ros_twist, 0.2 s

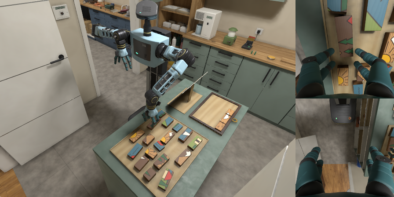R 347 28 1169, 0 0 -100, 0 100 0, 112, tips 19 -66 131, 19 66 131, -19 66 131, -19 -66 131. L 455 413 931, 0 0 -100, 1 100 0, 48, tips 19 32 130, 19 -32 131, -19 -32 131, -19 32 131. Base. Camera 1023 886 1787, -56 -50 -66, -68 74 2

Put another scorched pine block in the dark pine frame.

right_twist: {linear: {x: -0.010, y: 0.001, z: 0.003}, angular: {x: 0.00, y: 0.00, z: 0.00}}
right_gripper: {position: 0.112}
right_thumb: {thumb_x: 0.000, thumb_y: 0.000, thumb_z: 0.000}
right_index: {index_x: 0.000, index_y: 0.000, index_z: 0.000}
right_middle: {middle_x: 0.000, middle_y: 0.000, middle_z: 0.000}
right_ring: {ring_x: 0.000, ring_y: 0.000, ring_z: 0.000}
left_twist: {linear: {x: -0.009, y: 0.000, z: 0.004}, angular: {x: 0.00, y: 0.00, z: 0.00}}
left_gripper: {position: 0.048}
left_thumb: {thumb_x: 0.000, thumb_y: 0.000, thumb_z: 0.000}
left_index: {index_x: 0.000, index_y: 0.000, index_z: 0.000}
left_middle: {middle_x: 0.000, middle_y: 0.000, middle_z: 0.000}
left_ring: {ring_x: 0.000, ring_y: 0.000, ring_z: 0.000}
cmd_vel: {linear: {x: 0.060, y: -0.005}, angular: {z: 0.00}}
